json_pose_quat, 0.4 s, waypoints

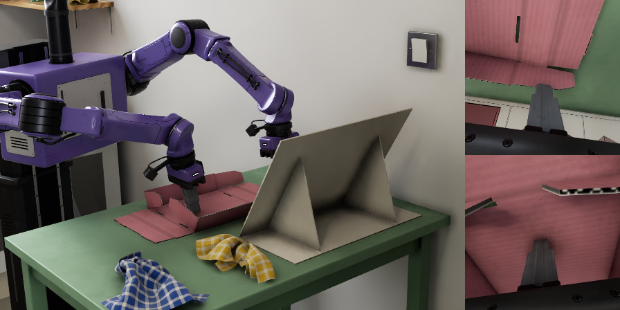R 474 -4 17, 6 19 -98, -95 32 0, 0. L 650 144 70, 12 -3 -99, 32 95 1, 0. Base. Camera 1570 -1428 685, -54 79 -28, 83 56 -3
{"right": {"position": [0.474, -0.004, 0.017], "rotation": [0.082, -0.581, 0.807, 0.059], "gripper": 0.000}, "left": {"position": [0.650, 0.144, 0.070], "rotation": [0.061, 0.160, 0.985, -0.006], "gripper": 0.000}, "base": [0.000, 0.000, 0.000]}

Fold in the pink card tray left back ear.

{"right": {"position": [0.477, -0.003, 0.004], "rotation": [0.084, -0.581, 0.807, 0.061]}, "left": {"position": [0.656, 0.145, 0.065], "rotation": [0.062, 0.159, 0.985, -0.007]}}
